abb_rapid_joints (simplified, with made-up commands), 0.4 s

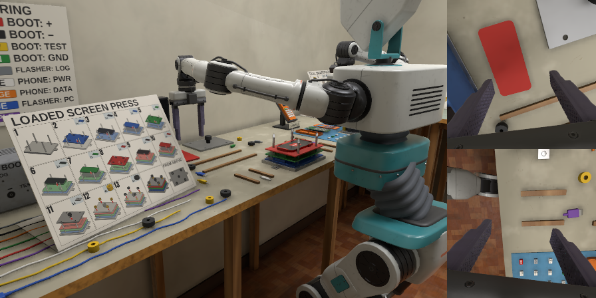R joints 106 43 -78 129 114 -100 -1, 303 -145 129, 0 0 -100, 100 -1 0, 91. L joints 105 41 -103 55 -78 95 11, 582 374 86, -1 -1 -100, -5 -100 2, 86. Torso joints 282. Base. Camera -495 961 390, 79 -54 -28, -57 -82 -1
T_ROB_R: MoveAbsJ [106.4,43.2,-78.2,128.7,113.8,-99.9,-0.7], v10, fine, tool0;
T_ROB_R: g_MoveTo 90.5;
T_ROB_L: MoveAbsJ [105.3,40.5,-102.9,54.8,-77.9,94.9,10.6], v10, fine, tool0;
T_ROB_L: g_MoveTo 85.7;
Set_torso [281.9];
Set_base [0.0,0.0,0.0];

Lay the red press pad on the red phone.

T_ROB_R: MoveAbsJ [106.3,43.2,-78.2,128.7,113.9,-99.9,-0.8], v10, fine, tool0;
T_ROB_L: MoveAbsJ [100.2,34.5,-103.3,38.7,-78.8,92.1,8.5], v200, fine, tool0;
